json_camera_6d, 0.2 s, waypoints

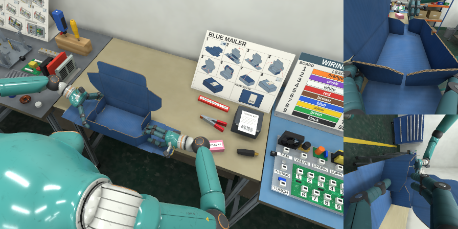R -99 91 1014, -91 -13 40, -22 -67 -71, 42, tips 0 -30 145, 12 29 147, -12 29 146. L -333 -14 1106, 81 54 24, -33 75 -57, 126, tips 0 96 131, 12 -85 139, -12 -80 143. Base. Camera 1734, 5 -59 -80
{"right": {"position": [-0.099, 0.091, 1.014], "rotation": [-0.362, 0.732, -0.578, -0.221, -0.669, -0.709], "gripper": 0.042, "thumb": [0.000, -0.030, 0.145], "index": [0.012, 0.029, 0.147], "middle": [-0.012, 0.029, 0.146]}, "left": {"position": [-0.333, -0.014, 1.106], "rotation": [0.492, -0.383, -0.782, -0.329, 0.750, -0.574], "gripper": 0.126, "thumb": [0.000, 0.096, 0.131], "index": [0.012, -0.085, 0.139], "middle": [-0.012, -0.080, 0.143]}, "base": [0.000, 0.000, 0.000]}

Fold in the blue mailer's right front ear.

{"right": {"position": [-0.122, 0.072, 1.028], "rotation": [-0.365, 0.732, -0.575, -0.223, -0.669, -0.709], "gripper": 0.042, "thumb": [0.000, -0.030, 0.145], "index": [0.012, 0.029, 0.147], "middle": [-0.012, 0.029, 0.146]}, "left": {"position": [-0.333, -0.012, 1.106], "rotation": [0.492, -0.386, -0.780, -0.332, 0.745, -0.578], "gripper": 0.126, "thumb": [0.000, 0.089, 0.136], "index": [0.012, -0.084, 0.140], "middle": [-0.012, -0.063, 0.149]}, "base": [0.000, 0.000, 0.000]}
